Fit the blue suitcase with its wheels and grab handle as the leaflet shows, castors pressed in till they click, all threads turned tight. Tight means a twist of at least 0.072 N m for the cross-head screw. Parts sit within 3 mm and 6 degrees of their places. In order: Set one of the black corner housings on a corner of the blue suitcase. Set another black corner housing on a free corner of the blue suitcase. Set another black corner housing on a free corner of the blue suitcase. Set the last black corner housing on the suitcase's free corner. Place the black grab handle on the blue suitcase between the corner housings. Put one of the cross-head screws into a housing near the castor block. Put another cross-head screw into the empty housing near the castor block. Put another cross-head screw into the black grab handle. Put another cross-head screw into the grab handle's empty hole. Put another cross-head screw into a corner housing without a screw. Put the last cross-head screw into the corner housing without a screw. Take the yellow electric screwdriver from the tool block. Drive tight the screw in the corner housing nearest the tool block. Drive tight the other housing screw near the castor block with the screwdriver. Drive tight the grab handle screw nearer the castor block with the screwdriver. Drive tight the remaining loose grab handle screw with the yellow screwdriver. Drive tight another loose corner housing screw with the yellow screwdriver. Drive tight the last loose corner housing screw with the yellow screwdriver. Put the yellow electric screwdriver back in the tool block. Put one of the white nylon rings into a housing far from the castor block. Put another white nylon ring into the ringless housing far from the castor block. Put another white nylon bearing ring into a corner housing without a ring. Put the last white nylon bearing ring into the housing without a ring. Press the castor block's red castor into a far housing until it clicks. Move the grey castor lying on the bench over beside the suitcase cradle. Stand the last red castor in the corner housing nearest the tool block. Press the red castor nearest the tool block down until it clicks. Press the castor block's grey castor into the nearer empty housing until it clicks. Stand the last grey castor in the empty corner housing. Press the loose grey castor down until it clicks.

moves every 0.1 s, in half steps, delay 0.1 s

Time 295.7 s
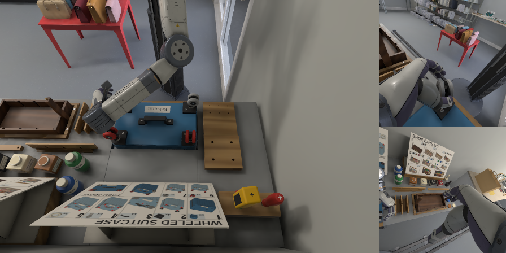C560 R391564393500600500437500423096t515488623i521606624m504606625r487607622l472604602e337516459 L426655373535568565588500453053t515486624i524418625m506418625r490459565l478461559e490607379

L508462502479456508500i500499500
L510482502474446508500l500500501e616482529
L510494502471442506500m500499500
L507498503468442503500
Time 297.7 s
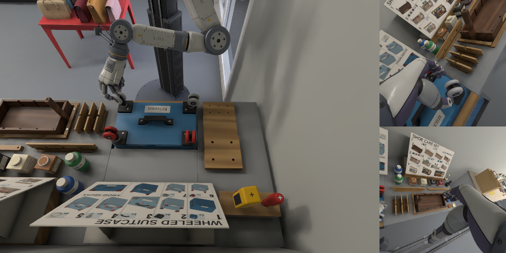C560 R391564393500600500437500423096t515488623i521606624m504606625r487607622l472604602e337516459 L428648374500600500551500586056t515488624i524418625m506418626r490459566l479461560e522616405

L496518500t500496500i500502500m500502499
L493534501500502500500t501484498i499508499m500508498r500500498l500499498
L496542500t500494500i500503500m500503500r500500499l500500499
L500540500t501482497i499509499m500509499r500500498l500500498
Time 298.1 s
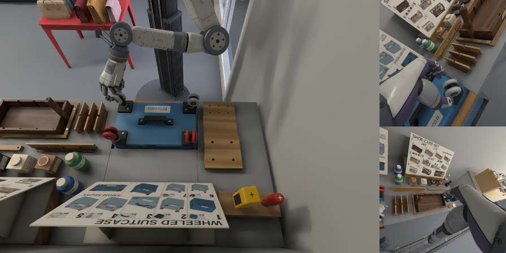C560 R391564393500600500437500423096t515488623i521606624m504606625r487607622l472604602e337516459 L427652374500600500551500586049t516484624i523420625m506420625r490459566l479461559e522617406

L502534501t499506501i501499501m500498501r500500501l500500501
L500526500t499507501
L498514499t499512501m500496501
Lt500505500
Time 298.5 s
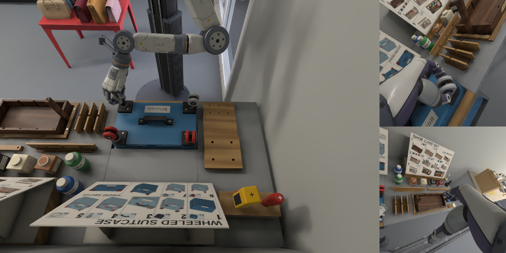C560 R391564393500600500437500423096t515488623i521606624m504606625r487607622l472604602e337516459 L427658374500600500552500586042t515480624i524423625m506423625r490460566l478461559e522618409

Lt500501500
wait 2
Lt500494500i500506500m500505500
hold
Li500506500m500505500
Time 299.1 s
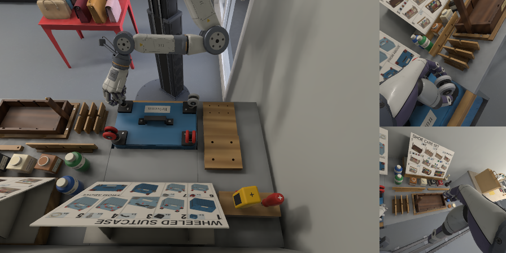C560 R391564393500600500437500423096t515488623i521606624m504606625r487607622l472604602e337516459 L427659374500600500552500586043t515483624i524425626m506424625r490459566l478461559e522618409

Lt500496500i500506500m500505500
Lt500496500i500506500m500505500
Lt500496500i500504500m500505500
Lt500501500i499501499m500502500
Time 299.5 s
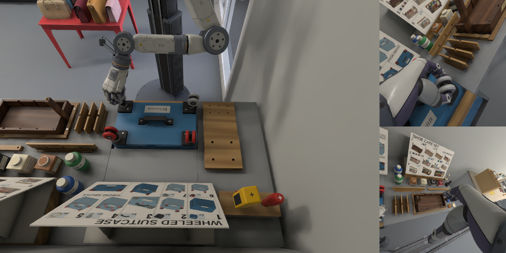C560 R391564393500600500437500423096t515488623i521606624m504606625r487607622l472604602e337516459 L427659374500600500552500586034t515479625i524430626m506429625r490459566l478461559e522618409

Lt501493499i499506499m500503499r500500499l501500499
Lt501485496i498510497m500506497r500500497l501500497
Lt502478494i499512497m500509496
Lr500500497
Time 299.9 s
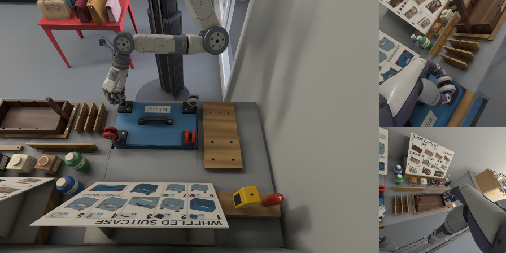C560 R391564393500600500437500423096t515488623i521606624m504606625r487607622l472604602e337516459 L427659374500600500552500586031t515478624i524432626m506431625r490459564l479461558e522618409

Li499512497m499509497r500500497l501500498
Ll501499498
Lr500500497l500499498
Lr500500497l500500498
L500500500501502498500
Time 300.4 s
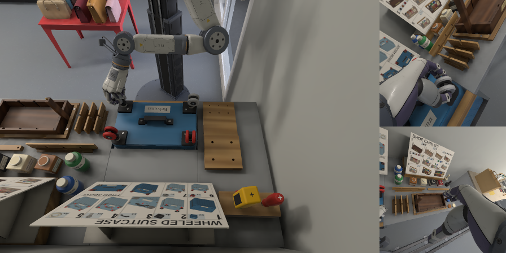C560 R391564393500600500437500423096t515488623i521606624m504606625r487607622l472604602e337516459 L427659374500600500552500586031t515477624i524432626m506431625r490460560l479460555e522618409

L502500501500512500500r500499497l500500498
L502500501500526500500
L505500503500546500500
L505500504500562500500r499499499l500499499
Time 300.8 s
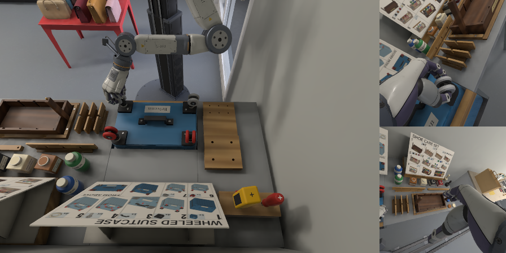C560 R391564393500600500437500423096t515488623i521606624m504606625r487607622l472604602e337516459 L427659374500600500562500578031t515477624i524432626m506431625r491459557l479460552e524616407

L506500505500574500500
L508500506500580500500
L509500504502580501500r500499499l500499499
L508500502502574501500
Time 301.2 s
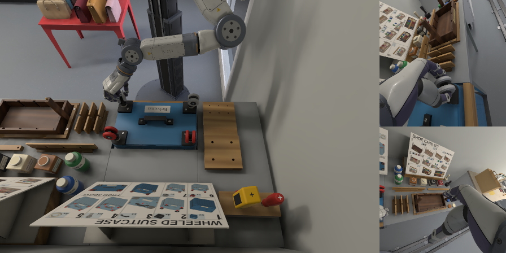C560 R391564393500600500437500423096t515488623i521606624m504606625r487607622l472604602e337516459 L428659375501600499593500536031t515477624i524432626m506431625r490458557l478459552e532601395

L507500499502556501500
L505498498502536501500
L505498498500520500500
L503500499
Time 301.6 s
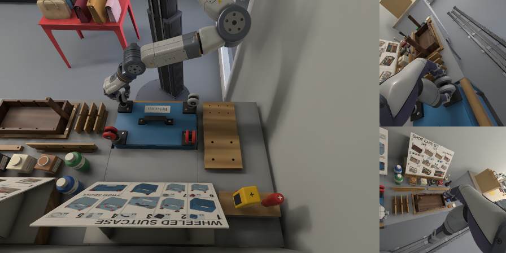C560 R391564393500600500437500423096t515488623i521606624m504606625r487607622l472604602e337516459 L429659375500600500600500502031t515477624i524432626m506431625r490457556l478458551e532590385

hold
hold
hold
L502510501t504470490i497517495m500514495
L502518501500500500500t505464486i497521493m499517493
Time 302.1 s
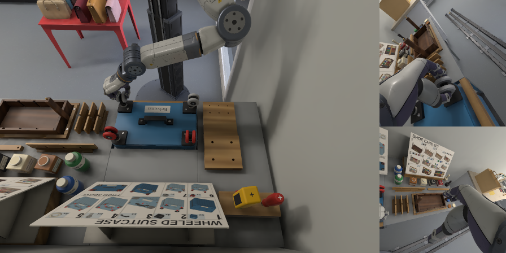C560 R391564393500600500437500423096t515488623i521606624m504606625r487607622l472604602e337516459 L429659375500600500600500500031t515477624i524432626m506431625r490457556l478458551e532590385

L503522499t505463486m499518493
L503528499i497521493
L503530499
L503532497
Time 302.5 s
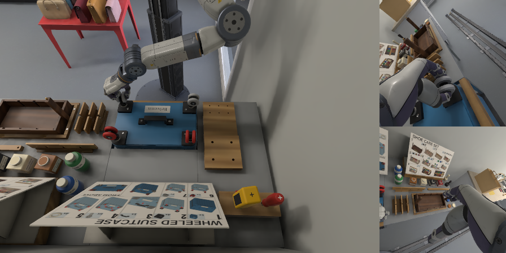C560 R391564394500600500437500423096t515488623i521606624m504606625r487607622l472604602e337516459 L429660375499600499600501500030t515476624i524432625m506432624r490457556l478458551e531590385

L503534497
hold
hold
hold
L505518498
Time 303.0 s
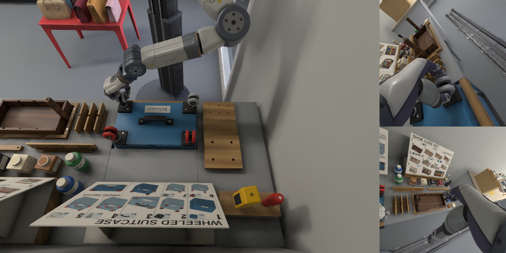C560 R391564394500600500437500423096t515488623i521606624m504606625r487607622l472604602e337516459 L429660375499600499600501500030t515477624i524433625m506432624r490457556l478458551e531591385

L505506498
L503498497
L503492497
L503492499
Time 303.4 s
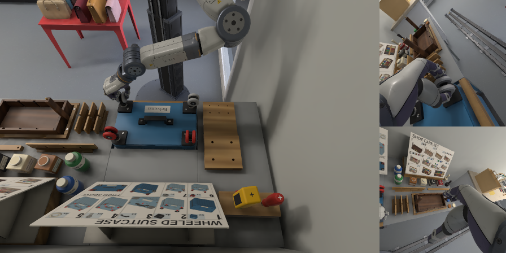C560 R391564393500600500437500423096t515488623i521606624m504606625r487607622l472604602e337516459 L429660375500600500600500500030t515476624i524432625m506432625r490457556l478458551e532590385

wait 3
Lt503472491i498517495m500514495
Lt501490498i499506499m500505499
Lt500501500i500499500m500499500
Lt500503500i500497500m499497500
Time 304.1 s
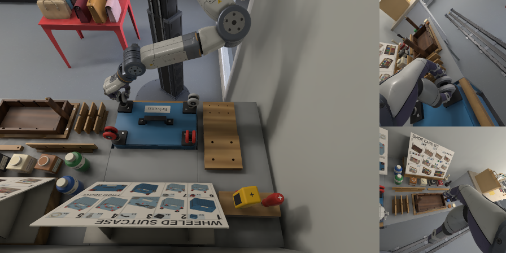C560 R391564393500600500437500423096t515488623i521606624m504606625r487607622l472604602e337516459 L429659375500600500600500500031t515477624i524431626m506430626r490457556l478458551e532590385

Lt500505500i500495500m500495500
Lt500509499i500492499m500492499r500500503l500502504
Lt500506500i500494499r500501504l500501503
L500500500t500503500i500497500m500497500r500502507l501502506
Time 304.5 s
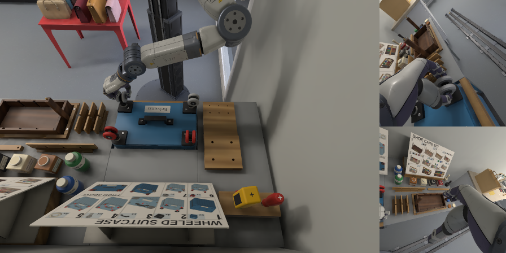C560 R391564393500600500437500423096t515488623i521606624m504606625r487607622l472604602e337516459 L430659375500600500600500500045t515483624i524424626m506424625r490458557l478459553e532589385

Lr500501504
Lt500499500r500499504l500500503
Lm500501500r500500502l500500502
Lr500500502l500500502
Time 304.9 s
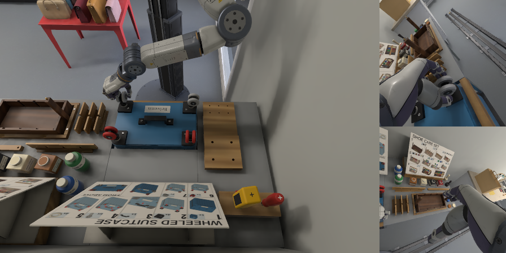C560 R391564393500600500437500423096t515488623i521606624m504606625r487607622l472604602e337516459 L430659375500600500600500500047t515484624i524422626m506422625r490458563l478460557e532589385

Ll501501502
Lr500501501
L500492500t500512501i500488500m500488500r500501501
L500476500t500518501i500482500m500482500r500501501
L500462500t500516500
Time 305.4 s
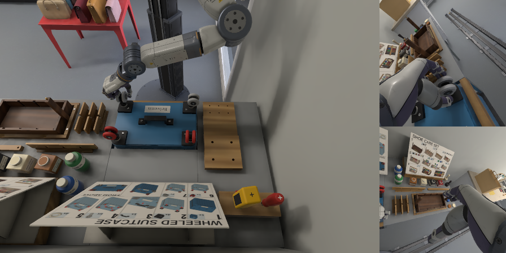C560 R391564393500600500437500423096t515488623i521606624m504606625r487607622l472604602e337516459 L430658375500600500600500500058t515489625i524417626m506417626r490460565l479461560e532589385

L500458500
L500450500
L500434500
L500426500
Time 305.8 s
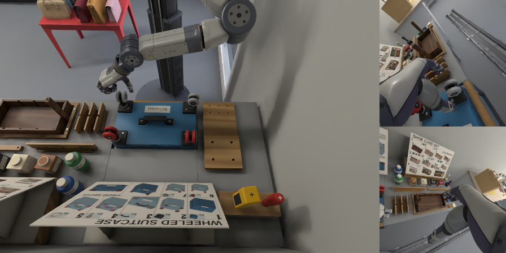C560 R391564393500600500437500423096t515488623i521606624m504606625r487607622l472604602e337516459 L430648375500600500600500500082t515502624i524405626m506405625r490460566l479461560e533585383

L500432500
L500452500
L498476499502500501500
hold
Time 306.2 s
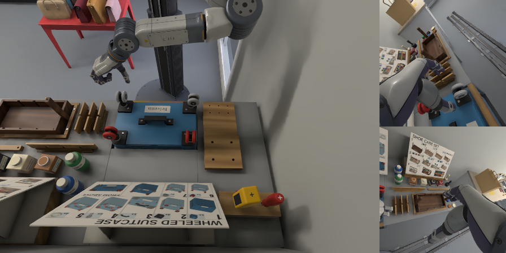C560 R391564393500600500437500423096t515488623i521606624m504606625r487607622l472604602e337516459 L430636375500600500600500500082t515502624i524405626m506405625r490460566l479461560e535578381

L500500500
hold
hold
hold
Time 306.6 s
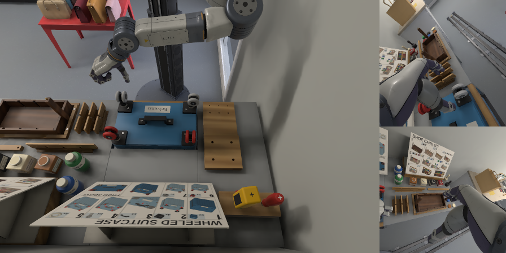C560 R391564393500600500437500423096t515488623i521606624m504606625r487607622l472604602e337516459 L430635375500600500600500500082t515502624i524405626m506405625r490460566l479461560e535578381

hold
hold
hold
hold
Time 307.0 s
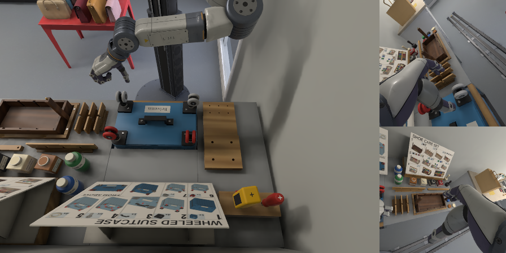C560 R391564393500600500437500423096t515488623i521606624m504606625r487607622l472604602e337516459 L430635375500600500600500500082t515502624i524405626m506405625r490460566l479461560e535578381

done
